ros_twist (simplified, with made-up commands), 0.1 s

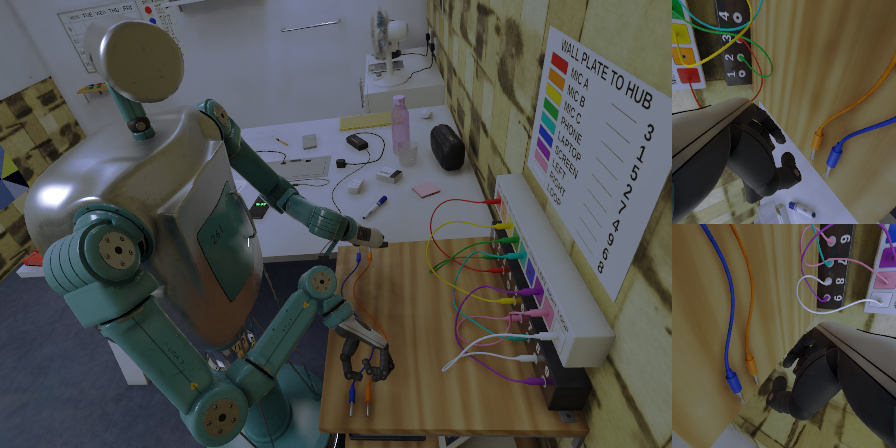R 406 -208 55, -9 -67 -73, 98 6 -17, 8, tips 18 31 106, 18 64 108, 6 43 74. L 408 218 56, -7 68 -73, -98 8 17, 7, tips 17 -31 106, 18 -63 108, 6 -43 74. Base. Camera 485 -621 778, -15 78 -60, 99 7 -15

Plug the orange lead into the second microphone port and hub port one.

right_twist: {linear: {x: 0.000, y: 0.000, z: -0.082}, angular: {x: 0.00, y: 0.02, z: -0.23}}
right_gripper: {position: 0.008}
right_thumb: {thumb_x: 0.000, thumb_y: 0.000, thumb_z: 0.000}
right_index: {index_x: 0.000, index_y: 0.000, index_z: 0.000}
right_middle: {middle_x: 0.000, middle_y: 0.000, middle_z: 0.000}
left_twist: {linear: {x: -0.002, y: 0.005, z: -0.066}, angular: {x: 0.03, y: 0.08, z: 0.13}}
left_gripper: {position: 0.007}
left_thumb: {thumb_x: 0.000, thumb_y: 0.000, thumb_z: 0.000}
left_index: {index_x: 0.000, index_y: 0.000, index_z: 0.000}
left_middle: {middle_x: 0.000, middle_y: 0.000, middle_z: 0.000}
cmd_vel: {linear: {x: 0.000, y: 0.000}, angular: {z: 0.00}}
